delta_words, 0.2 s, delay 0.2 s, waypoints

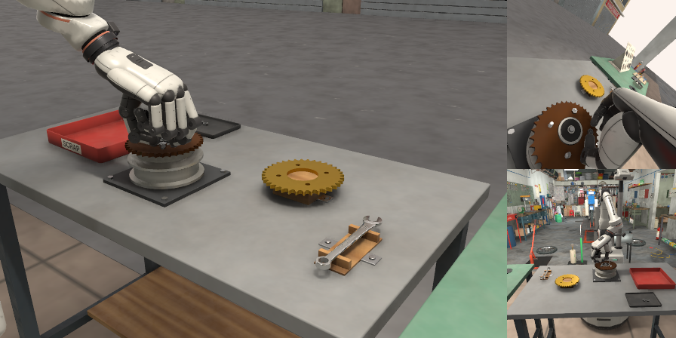R -171 324 870, 4 100 1, 97 -3 -23, 8, tips 24 45 155, 25 88 157, 9 62 105, -14 57 94, -30 55 85. Base. Camera 409, -1 39 92, 100 1 0

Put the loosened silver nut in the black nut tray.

R left 2 down 2 away 2 tipnear 1 cw 48 open 1t500500500i500499500m500500499r500501499l500500500 B500500500
